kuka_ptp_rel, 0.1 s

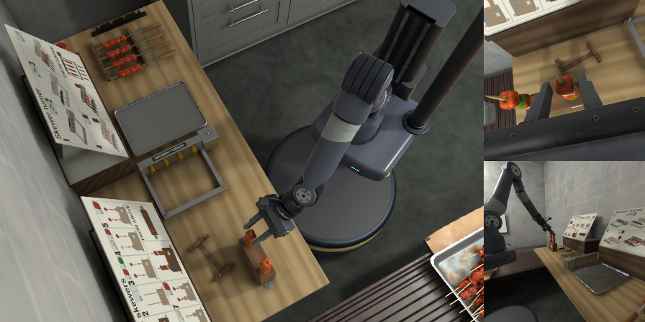R joints -6 33 107 90 -21 113, 567 -23 186, 64 -28 -72, -41 -91 0, 40. Torso joints 525. Base. Camera 904 178 1621, -31 -23 -92, -62 78 2

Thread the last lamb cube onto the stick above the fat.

PTP_REL {A1 -1.33, A2 -2.99, A3 2.42, A4 2.34, A5 -0.89, A6 -1.43}
GRIP(69.6)
